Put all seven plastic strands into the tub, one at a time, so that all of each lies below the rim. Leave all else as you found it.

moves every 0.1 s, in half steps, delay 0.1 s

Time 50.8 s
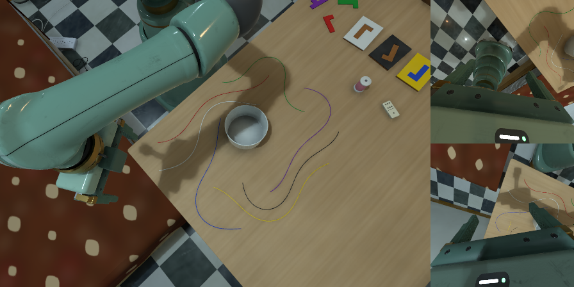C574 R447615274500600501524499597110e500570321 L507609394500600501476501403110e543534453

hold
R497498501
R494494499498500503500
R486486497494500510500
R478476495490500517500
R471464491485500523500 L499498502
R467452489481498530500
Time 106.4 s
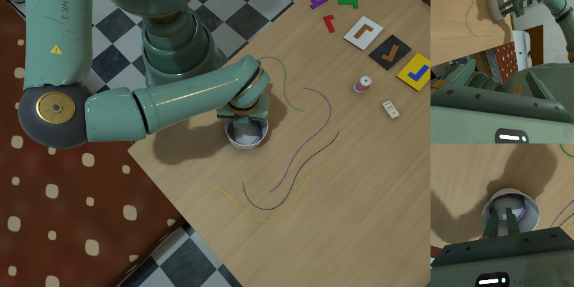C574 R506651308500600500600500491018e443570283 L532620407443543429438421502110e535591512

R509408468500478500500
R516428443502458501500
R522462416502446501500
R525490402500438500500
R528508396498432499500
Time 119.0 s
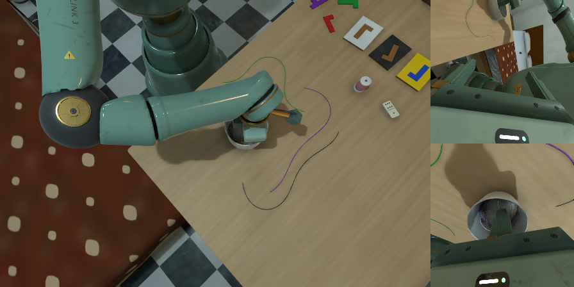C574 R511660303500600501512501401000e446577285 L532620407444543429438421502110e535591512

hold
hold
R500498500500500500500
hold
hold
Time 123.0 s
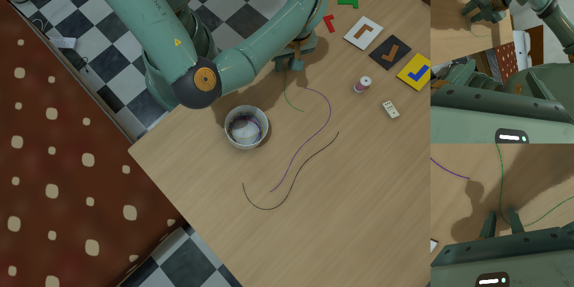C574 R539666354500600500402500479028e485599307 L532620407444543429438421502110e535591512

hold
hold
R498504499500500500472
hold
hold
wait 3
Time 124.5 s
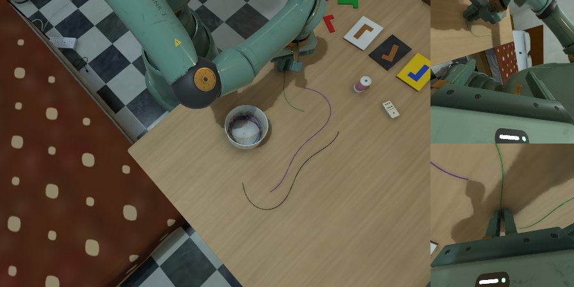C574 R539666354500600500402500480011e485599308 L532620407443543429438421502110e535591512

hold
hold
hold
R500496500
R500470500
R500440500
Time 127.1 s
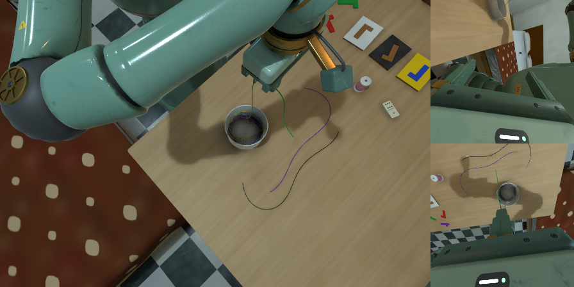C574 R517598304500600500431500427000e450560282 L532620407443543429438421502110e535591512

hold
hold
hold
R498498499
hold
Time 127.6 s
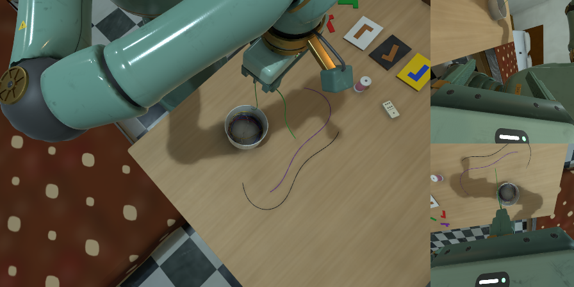C574 R518598304500600500431500428000e450560282 L532620407443543429438421502110e535591512

hold
hold
hold
hold
hold
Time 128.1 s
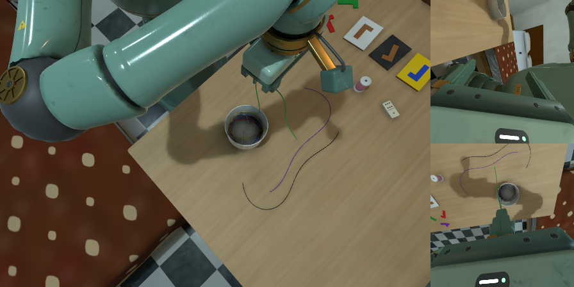C574 R517598304500600500431500428000e450560282 L532620407443543429438421502110e535591512

hold
hold
hold
hold
hold
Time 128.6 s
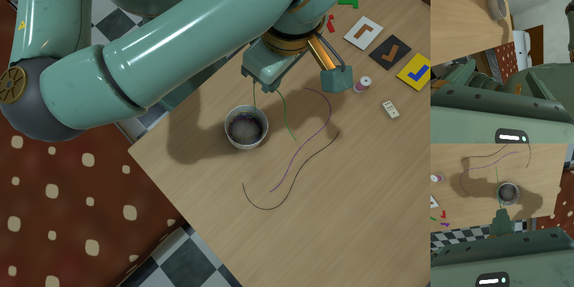C574 R517598304500600500431500428000e450560282 L532620407443543429438421502110e535591512

hold
hold
hold
hold
hold
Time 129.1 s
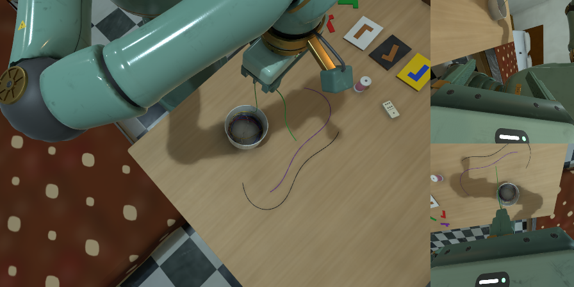C574 R517598304500600500431500428000e450560282 L532620407443543429438421502110e535591512

hold
hold
hold
hold
hold
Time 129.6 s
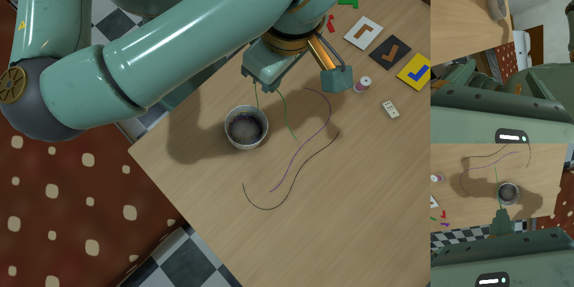C574 R517598304500600500431500428000e450560282 L532620407443543429438421502110e535591512

hold
hold
hold
hold
hold
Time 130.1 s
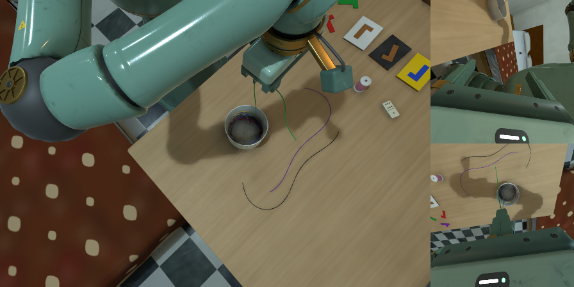C574 R517598304500600500431500428000e450560282 L532620407443543429438421502110e535591512

hold
hold
hold
hold
hold
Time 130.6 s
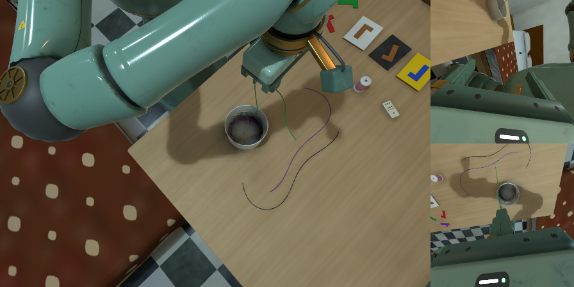C574 R517598304500600500431500428000e450560282 L532620407443543429438421502110e535591512

hold
hold
hold
hold
hold
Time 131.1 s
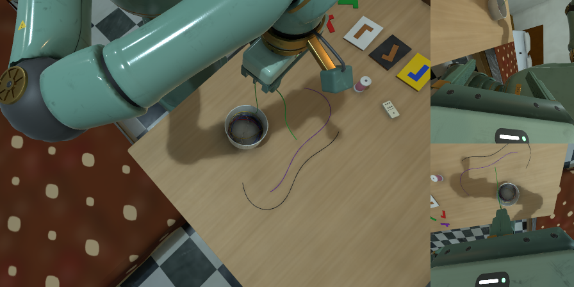C574 R517598304500600500431500428000e450560282 L532620407443543429438421502110e535591512

hold
hold
hold
hold
R498500499
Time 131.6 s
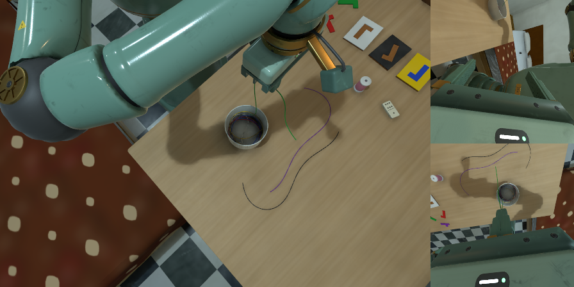C574 R517598304500600500431500428000e450560282 L532620407443543429438421502110e535591512

R486500492
R474498485
R466498483
R468502484
R481520489
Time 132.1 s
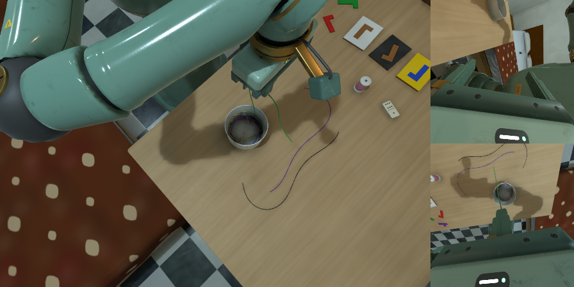C574 R512598301500600500431500428000e443559282 L532620407443543429438421502110e535591512

R492540498
R491554509
R481554517
R467546530
R457534540
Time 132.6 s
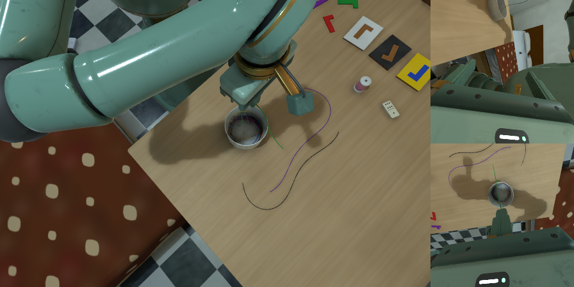C574 R508609303500600500431500428000e438559282 L532620407443543429438421502110e535591512

R452528544
R455530544500502500500
R464544535500514500500
R480556528502532501500
R518552529502564501500
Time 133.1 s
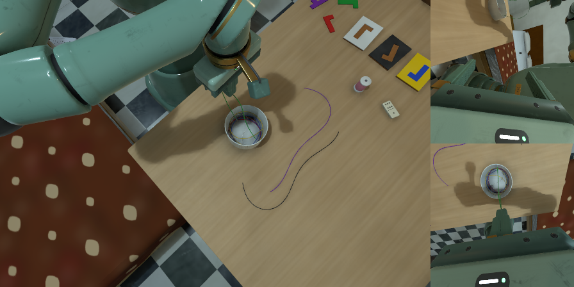C574 R498619313500600499426500432000e432557283 L532620407443543429438421502110e535591512

R553540536500592500500
R571528544500608500500
R564518542500610500500
R506516522500612500500
R445520492500612500500
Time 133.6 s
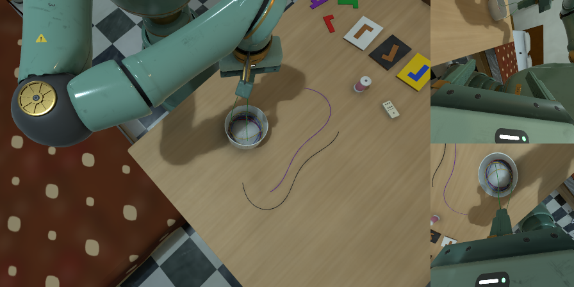C574 R511628322500600500401500512000e449568283 L532620407443543429438421502110e535591512

R419522460501612498500
R429522438501610498500
R457524421500610500500
R485526412500608500500
R516528413500608500500
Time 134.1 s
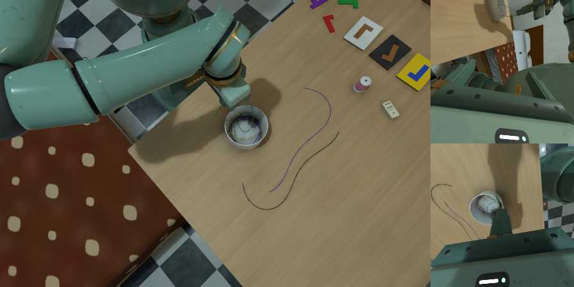C574 R496634311500600500448500586000e432559283 L532620407444543429438421502110e535591512

R540532424500608500500
R559548460500606500500
R564564492500604500500
R559576517500602500500e574556502
R550576530498600499500
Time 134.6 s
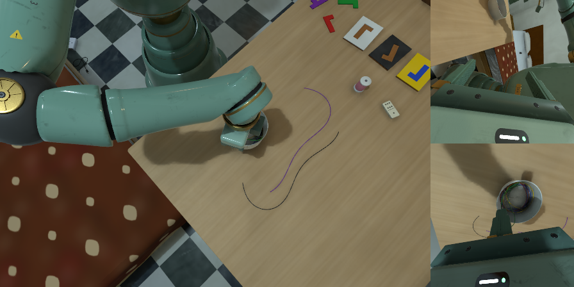C574 R506645296500600501542499591000e439566283 L532620407444543429438421502110e535591512

R527562550498596499500
R501544564498588499500
R479528541499572497500
R468522505501554498500
R475512491500532500500
